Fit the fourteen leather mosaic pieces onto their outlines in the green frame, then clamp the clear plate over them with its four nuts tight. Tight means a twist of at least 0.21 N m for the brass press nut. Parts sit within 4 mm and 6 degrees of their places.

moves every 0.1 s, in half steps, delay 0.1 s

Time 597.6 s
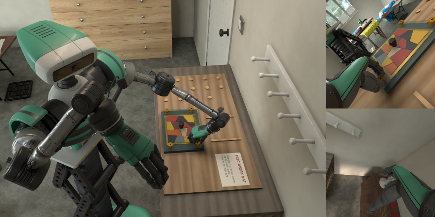C542 R481660374499600500590501456096t515488623i521606624m504606625r487607622l472604602e403673386 L532816540496600501596504471014t520468624i523441624m506436625r490457556l478458551e489742566

hold
hold
L499498492t494494499m500504499
Lt499499500i500501500m500501500
L497498493499490498500t500501500i500499500m500499500
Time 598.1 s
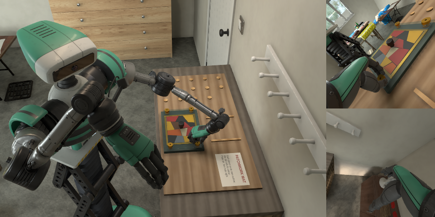C542 R481660374499600500590501456096t515488623i521606624m504606625r487607622l472604602e402673386 L532816540496600501595505470015t521468624i524441625m506435626r490457556l478458551e489742565

L497500493501474497500t499502500i500498500m500499500
L500500496501444497500t498502500i500497500m500498500
L501500497501414497500t498502500i500497500m500497500
L500502500499398498500t498503499i500497499m500496499
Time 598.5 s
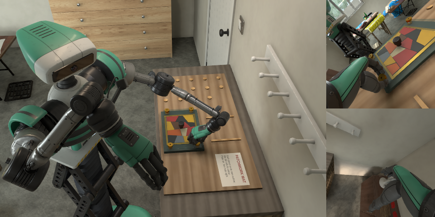C542 R481660374499600500590501456096t515488623i521606624m504606625r487607622l472604602e402673386 L531816539496600500600504506022t521472625i524436625m506433626r490457556l478458551e487743568

L501500502499396498500t498503499i499498499m500498499e470502566
L499500503500398500500t499502500
L499498503500398500500t500501500i500500501
L498500501499396498500t500499500i500501500
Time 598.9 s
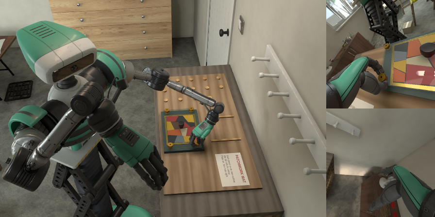C542 R481660374499600500590501456096t515488623i521606624m504606625r487607622l472604602e402673386 L531816539497600498571504571027t520474624i523434625m506431625r490457556l478458551e480743582

L498498501501402497500
L498498501499436498500i500501500
hold
hold
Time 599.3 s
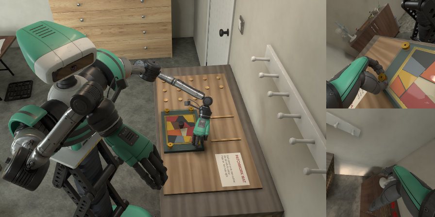C542 R480660374499600500590501456096t515488623i521606624m504606625r487607622l472604602e402673386 L531816539499600496531504595025t520473624i524435625m506431625r490457556l478458551e472741594

L502500499500500500500
L500500500
hold
Lt495499500i500499500m500502500r500503510l501503509
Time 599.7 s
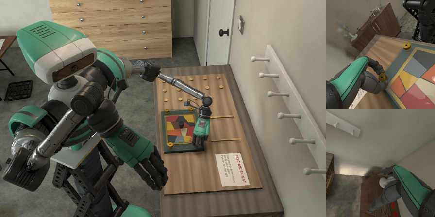C542 R481660374499600500590501456096t515488623i521606624m504606625r487607622l472604602e403673386 L531816539499600496531504595025t520473624i524435625m506431625r490457556l478459551e472741594

L500500500t495497500m500504500
L501502497m500504500r500502508
Lt499497500i500499500m500504500
Lt500495499i500502500m500502499l500499500
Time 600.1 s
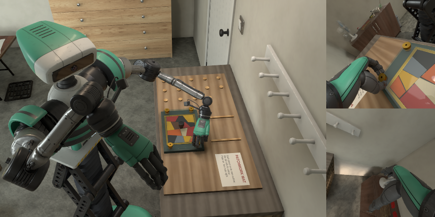C542 R481660374499600500590501456096t515488623i521606624m504606625r487607622l472604602e403673386 L531816539499600496531504595023t516472624i524434625m506435625r490460566l479461560e472741594

Lt502480494i499509498m500508497r500500498l500499498
L500498500500502500500t503467487i498515495m499514494r500500497l501500497
L500498500500506500500t504465484i498515494m499516493r500500497l501500497
L501498497500512500500t504465484i497516494m499517492r500500497
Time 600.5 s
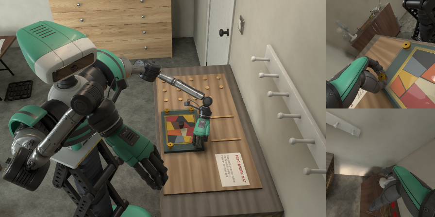C542 R481660374499600500590501456096t515488623i521606624m504606625r487607622l472604602e403673386 L531817539499600496533504594018t516469624i524437624m506435625r490460563l479461557e472741594

L501498497500522500500i497516494m500518492r500500497l500500497
L500498496500530500500t503466484r500500497
L501498497500534500500t502466484i498517494r500500497l500500498
L499498498500536500500m499516493r500499497l500499498
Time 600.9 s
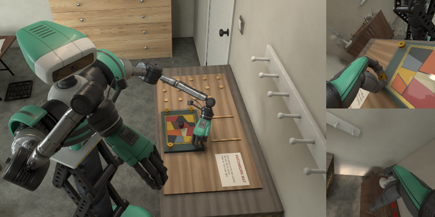C542 R481660374499600500590501456096t515488623i521606624m504606625r487607622l472604602e402673386 L532817539498600497550504587017t520469624i523437624m507437624r490460560l479461554e475743589

L499498498500536500500
L499498498500534500500t497466484r500499498l500499498
L499498498500528500500
L498498501500518500500
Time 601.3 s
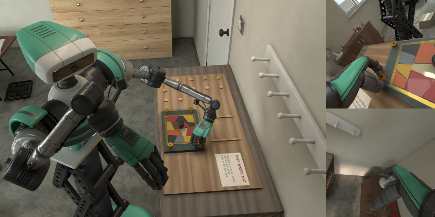C542 R481660374499600500590501456096t515488623i521606624m504606625r487607622l472604602e403673386 L532817539498600497568504573016t523468624i524436625m506438624r490459557l478460552e479744583

L498498501500514500500t493467484r499499499l500499499
L500498500500512500500
L500498500500514500500
L500498500500512500500t492467484m500513494r500498499
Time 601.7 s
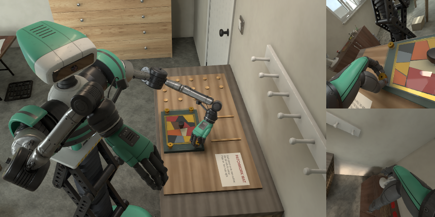C542 R481660374499600500590501456096t515488623i521606624m504606625r487607622l472604602e402673386 L532817539497600497575504566016t523468623i524436625m505438624r490458556l478459551e480744581

L500498500500508500500
Lt490467484
hold
hold
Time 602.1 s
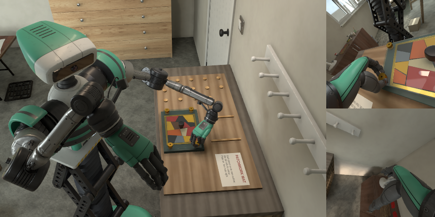C542 R481660374499600500590501456096t515488623i521606624m504606625r487607622l472604602e402673386 L532817539497600497576504565016t522468623i524436625m505438624r490457556l478459551e481744580

Lt495483494i499509497m500507497
Lt501500500i500501500m500501500
Lt500501500i500499500m500499500
Lt499501500i500499500m500499500
Lt499501500i500498500m500498500
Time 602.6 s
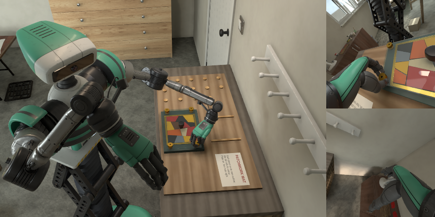C542 R481660374499600500590501456096t515488623i521606624m504606625r487607622l472604602e402673386 L532816539497600497576504564021t523470624i524434625m505436625r490457556l478459551e481744580

Lt499502500i500498500m500497500
Lt496508500i500494500m501493500r500502504l500501503
Lt494507500
Lt494505500i500498500r500502507l501502506
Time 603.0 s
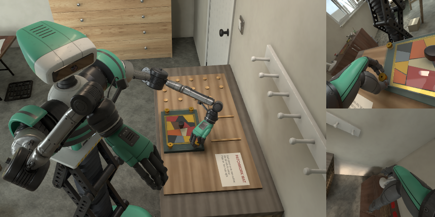C542 R481660374499600500590501456096t515488623i521606624m504606625r487607622l472604602e403673386 L532816539497600497576504564033t519477624i524428625m506429625r490459559l478460554e481744580

Lr500500504
Lt498500500r500500504l500500503
Ll500500502
Lt499500500r500500502
hold
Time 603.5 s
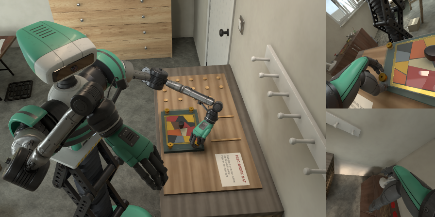C542 R481660374499600500590501456096t515488623i521606624m504606625r487607622l472604602e402673386 L532816539497600497576504564034t516478624i524429625m506429625r490459565l479461559e481744580

Lr500501501l501500501
Lr500501501
hold
L500496500t500505500i500494500m500495500
L499488498502500499500
L497476499
L498462501502500499500e499480520
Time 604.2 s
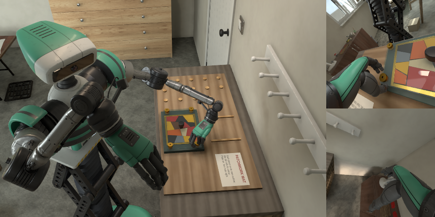C542 R481660374499600500590501456096t515488623i521606624m504606625r487607622l472604602e402673386 L531814539498600498577503564043t515482624i524424625m506424625r490460566l479461559e481743581

L492442501e496472534
L475422497502500499500
L460416497
L451420496
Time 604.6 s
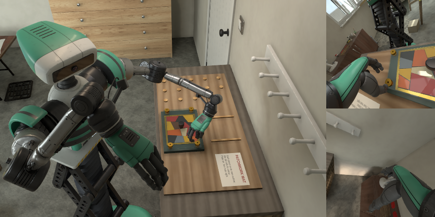C542 R481660374499600500590501456096t515488623i521606624m504606625r487607622l472604602e403674387 L526798539499600500577501564044t515483624i524423625m506424625r490460566l479461559e478736591

L455438496500500500500
L466458496
L480474499500500500500
L489482500502500499500
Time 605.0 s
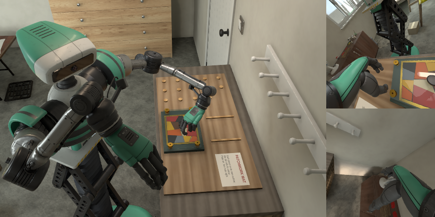C542 R480660374499600500590501456096t515488623i521606624m504606625r487607622l472604602e403673387 L520790538500600500577500564044t515483624i524423625m506424625r490460566l479461559e475730598

L494490500
L497496499500500500500
hold
hold
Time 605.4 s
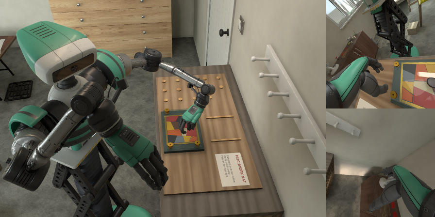C542 R481660374499600500590501456096t515488623i521606624m504606625r487607622l472604602e403673387 L519789538500600500577500564044t515483624i524423625m506424625r490460566l479461559e474729599

hold
hold
hold
hold
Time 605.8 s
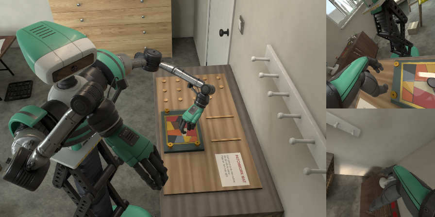C542 R481660374499600500590501456096t515488623i521606624m504606625r487607622l472604602e403673387 L519789538500600500577500564044t515483624i524423625m506424625r490460566l479461559e474729599

hold
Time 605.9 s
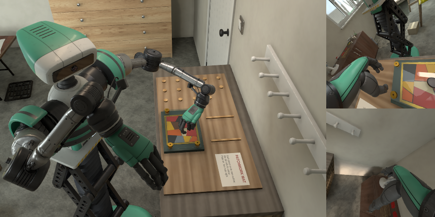C542 R481660374499600500590501456096t515488623i521606624m504606625r487607622l472604602e403673387 L519789538500600500577500564044t515483624i524423625m506424625r490460566l479461559e474729599

L498500501
done
